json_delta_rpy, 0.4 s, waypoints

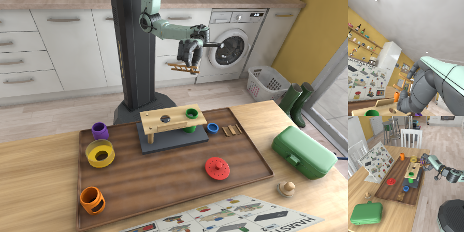R 532 -162 257, 53 -64 -56, 10 -61 79, 25, tips 22 26 129, 23 86 131, 8 54 76, -13 52 68. Base. Camera 951 -625 659, -49 48 -73, 63 77 9

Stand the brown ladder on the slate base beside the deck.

{"arm": {"position": {"x": -10.2, "y": 9.8, "z": -17.4}, "rotation": {"roll": -16.2, "pitch": 25.1, "yaw": -4.7}, "grip": 0.08, "thumb": {"thumb_x": 0.5, "thumb_y": 13.9, "thumb_z": -4.1}, "index": {"index_x": 2.0, "index_y": -12.5, "index_z": -5.0}, "middle": {"middle_x": 0.0, "middle_y": 0.0, "middle_z": 0.3}, "ring": {"ring_x": 0.0, "ring_y": 0.0, "ring_z": -0.1}}, "base": {"forward": -0.1, "left": 0.0, "turn_left": 0.0}}
